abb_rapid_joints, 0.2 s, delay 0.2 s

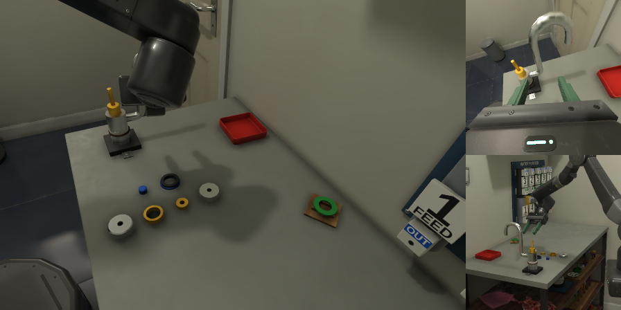R joints 36 50 68 53 83 -114, 569 -200 177, 32 75 -58, 89 -45 -9, 58. Torso joints 452. Base. Camera 300 -671 481, 58 48 -66, 68 -73 7
MoveAbsJ [35.9,49.9,67.9,52.8,83.2,-113.7], vmax, fine, tool0;
g_MoveTo 58.0;
Set_torso [452.3];
Set_base [0.0,0.0,0.0];

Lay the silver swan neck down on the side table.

MoveAbsJ [30.2,55.7,68.6,57.8,83.3,-126.1], vmax, fine, tool0;
